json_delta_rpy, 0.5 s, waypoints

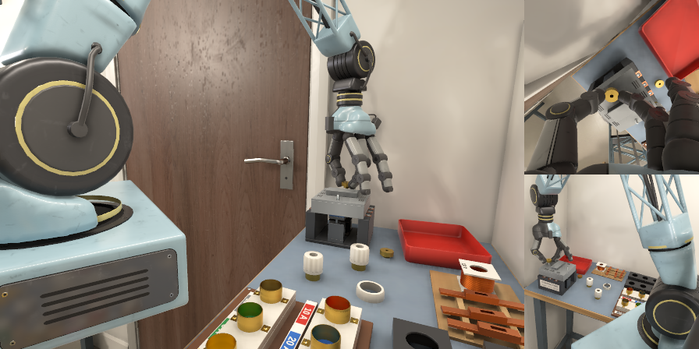R 643 84 134, -1 -3 -100, -15 -99 3, 19, tips 0 -22 176, 30 98 175, 0 20 178, -30 94 176. Camera 88 -397 264, 53 83 -17, 84 -54 0

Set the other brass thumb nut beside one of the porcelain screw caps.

{"arm": {"position": {"x": 0.1, "y": 0.2, "z": 10.3}, "grip": 0.03, "thumb": {"thumb_x": 0.0, "thumb_y": 13.8, "thumb_z": -4.8}, "index": {"index_x": 0.0, "index_y": -2.2, "index_z": 1.2}, "middle": {"middle_x": 0.0, "middle_y": -20.8, "middle_z": -8.0}, "ring": {"ring_x": 0.0, "ring_y": 0.0, "ring_z": -0.1}}}
